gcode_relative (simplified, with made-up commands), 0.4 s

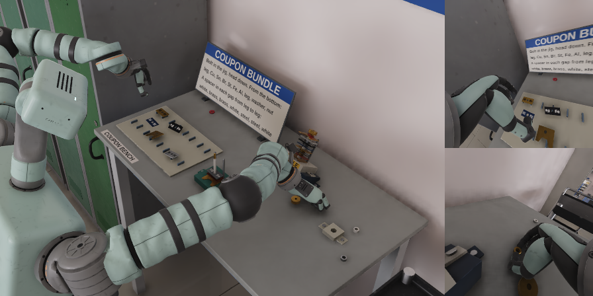R 744 -226 -9, 42 8 -91, 18 -98 0, 4, tips 15 26 90, 15 50 91, 6 37 59. L 567 313 154, 29 -24 -93, -64 -77 1, 35, tips 13 -6 93, 12 -72 95, 5 -37 62. Base. Camera -45 -854 937, 48 63 -61, 80 -60 0

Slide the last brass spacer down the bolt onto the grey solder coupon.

T1 G91 G1 X0.0 Y0.0 Z0.0 A0.0 B0.0 C0.0 S0.1
T1 M100 (index) 0.5 -1.1 -0.4
T1 M100 (middle) 0.0 0.1 -3.1
T2 G91 G1 X0.0 Y0.0 Z0.0 A0.0 B0.0 C0.0 S35.1
